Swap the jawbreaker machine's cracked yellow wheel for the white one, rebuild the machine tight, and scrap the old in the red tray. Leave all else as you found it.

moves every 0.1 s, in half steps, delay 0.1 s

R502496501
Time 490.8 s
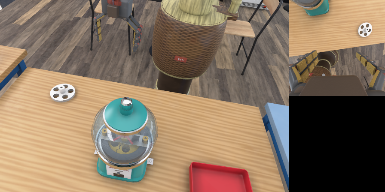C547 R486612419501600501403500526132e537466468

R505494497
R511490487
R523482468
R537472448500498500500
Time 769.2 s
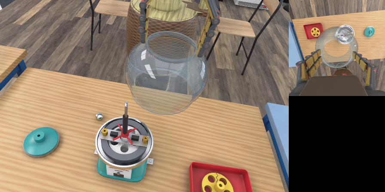C547 R515560345501600501402500519110e527467447

R406488467
R428500476
R451506485
R474512494
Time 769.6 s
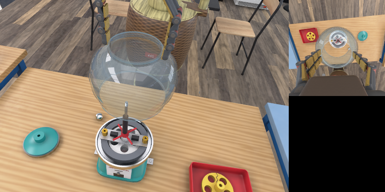C547 R500560339500600501402500520110e521472441

R490514500
R499510502
hold
hold
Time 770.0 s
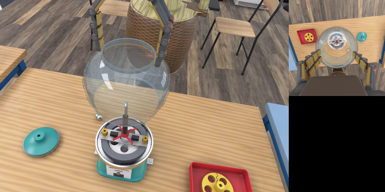C547 R499563338500600500402500520110e520472440

hold
R497504505
R495520505
R495544505
R497568505
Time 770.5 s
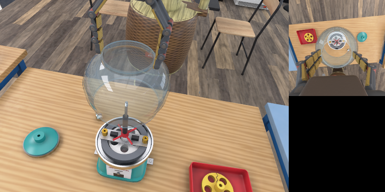C547 R498567339500600500402500520110e520474439

R499592504
R499604502
R499612502
R499610502
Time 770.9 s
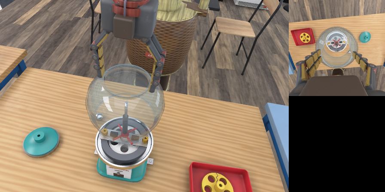C547 R498584339500600500402500520110e519478435

R499596504
R499578504
R499550504
R499528504
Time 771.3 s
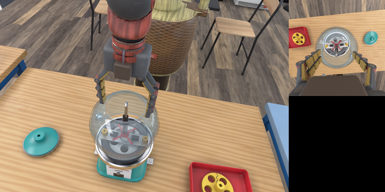C547 R498608339500600501402500520110e518487428

R499508502
hold
hold
hold
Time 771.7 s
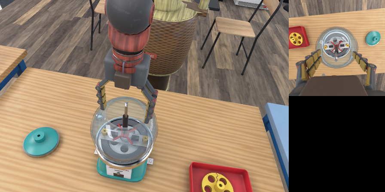C547 R498611339500600500402500520110e517487427

R499496502
R500500502
R500504502
R499506502
R499506502
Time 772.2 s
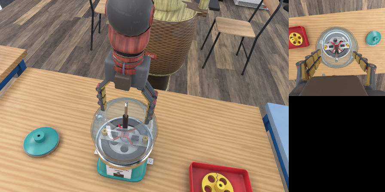C547 R498613339500600501402500520110e517488427

R499506504
R499506504
R499502504
R499498502
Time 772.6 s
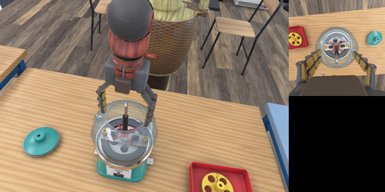C547 R498615339500600500402500520110e517489426

hold
hold
R499494502
hold
hold
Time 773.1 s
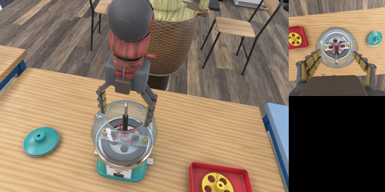C547 R498615339500600500402500520110e517489426

hold
R499498502500500500516
hold
hold
hold
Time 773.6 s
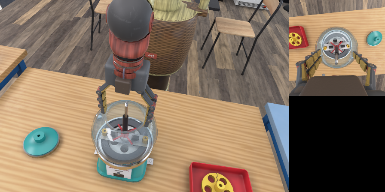C547 R498615339500600500402500520110e517489426

hold
hold
R499496504
hold
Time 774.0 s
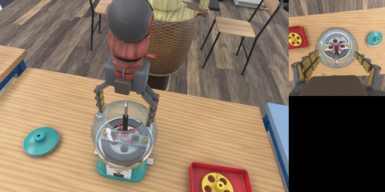C547 R498615338500600501402500520127e517489426

R499494504
R499486502
R499470502
R499440502
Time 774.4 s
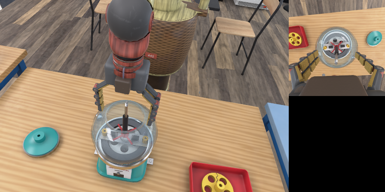C547 R498613339500600501402500520127e517488427

R497416505
R489412505
R475426508500500500506
R449454508500496500500
